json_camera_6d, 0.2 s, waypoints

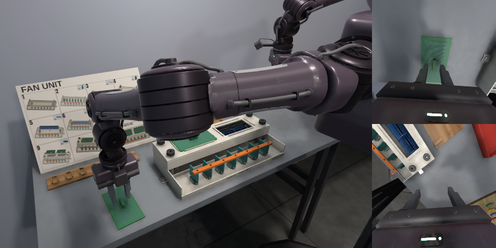R 345 -157 970, -1 86 51, -1 -51 86, 70. L -185 205 708, 0 86 51, 84 -27 46, 30. Base. Camera 569, 1 -86 -51
{"right": {"position": [0.345, -0.157, 0.970], "rotation": [-1.000, -0.003, -0.011, -0.008, -0.512, 0.859], "gripper": 0.070}, "left": {"position": [-0.185, 0.205, 0.708], "rotation": [-0.537, -0.428, 0.727, 0.844, -0.270, 0.464], "gripper": 0.030}, "base": [0.000, 0.000, 0.000]}

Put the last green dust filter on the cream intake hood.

{"right": {"position": [0.345, -0.157, 0.970], "rotation": [-1.000, -0.003, -0.011, -0.008, -0.512, 0.859], "gripper": 0.070}, "left": {"position": [-0.185, 0.218, 0.718], "rotation": [-0.537, -0.427, 0.728, 0.844, -0.268, 0.465], "gripper": 0.030}, "base": [0.000, 0.000, 0.000]}
